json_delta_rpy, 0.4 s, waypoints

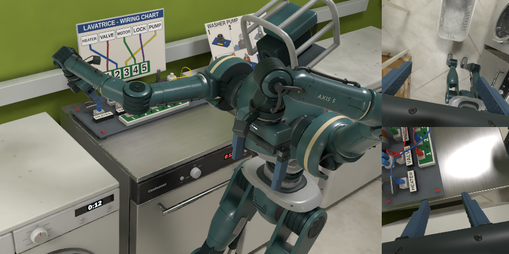R 356 -564 212, -51 -3 -86, -5 100 -1, 55. L 418 294 477, 0 0 -100, 0 -100 0, 110. Base. Camera 1057 853 1081, -54 -66 -53, -80 59 8

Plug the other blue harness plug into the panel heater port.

{"right": {"position": {"x": 31.8, "y": 82.8, "z": -11.6}, "rotation": {"roll": 0.8, "pitch": -0.2, "yaw": -0.4}}, "left": {"position": {"x": -0.2, "y": 0.2, "z": 0.0}}, "base": {"forward": 0.0, "left": -0.2, "turn_left": 0.0}}
